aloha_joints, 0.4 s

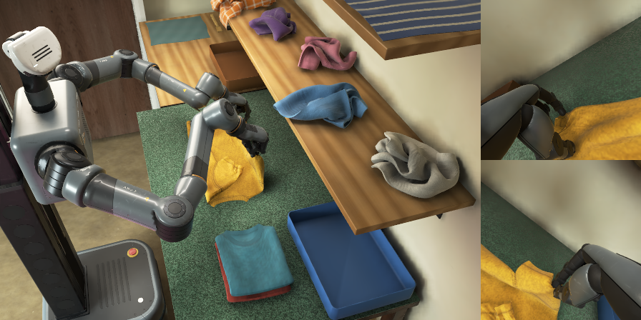R joints 61 52 -56 112 43 -84 72, 624 -99 119, 3 0 -100, 100 -7 3, 0, tips 15 40 123, 24 51 125, 6 45 63, -14 43 56. L joints 54 56 -61 103 37 -75 79, 657 196 29, 1 0 -100, -95 -30 -1, 28, tips 16 -16 124, 26 -76 125, 6 -44 75, -13 -40 67. Torso joints 509. Base. Camera 275 -1099 1070, 21 70 -68, 95 -30 -2
[0.937, 0.984, -1.072, 1.793, 0.642, -1.313, 1.378, 0.29, 0.016, -0.016, 0.124, 0.026, -0.076, 0.125, 0.006, -0.044, 0.075, -0.013, -0.040, 0.067, 1.057, 0.909, -0.982, 1.953, 0.747, -1.466, 1.252, 0.00, 0.015, 0.040, 0.123, 0.024, 0.051, 0.125, 0.006, 0.045, 0.063, -0.014, 0.043, 0.056, 0.509, 0.000, 0.000, 0.000]

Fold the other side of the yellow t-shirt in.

[0.923, 0.976, -1.080, 1.784, 0.623, -1.300, 1.386, 0.29, 0.016, -0.016, 0.124, 0.026, -0.076, 0.124, 0.006, -0.044, 0.075, -0.013, -0.040, 0.067, 1.057, 0.909, -0.982, 1.954, 0.746, -1.466, 1.252, 0.00, 0.018, 0.052, 0.119, 0.023, 0.039, 0.120, 0.006, 0.045, 0.064, -0.013, 0.043, 0.056, 0.509, 0.000, 0.000, 0.000]
